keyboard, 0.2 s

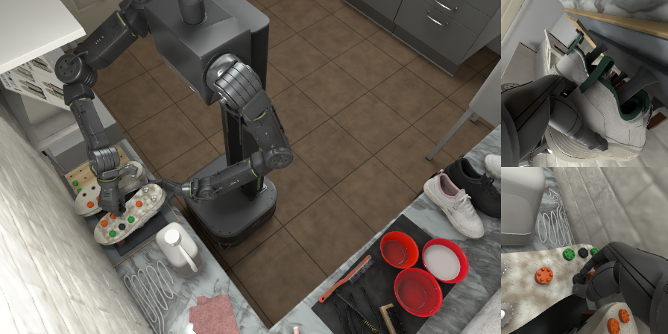R -425 1094 455, 5 100 8, -15 9 -98, 10, tips 12 25 104, 13 56 106, 5 38 53, -8 35 47, -18 35 43. L -346 1145 511, -76 -7 -65, 65 -1 -76, 68, tips 14 7 104, 18 -70 106, 4 -75 106, -10 -77 102, -22 -74 91. Base. Camera 1271, 0 87 49, 100 0 0

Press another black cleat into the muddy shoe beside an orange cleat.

R> z2 thumb 0 -2 0 index 0 3 0 L> x15
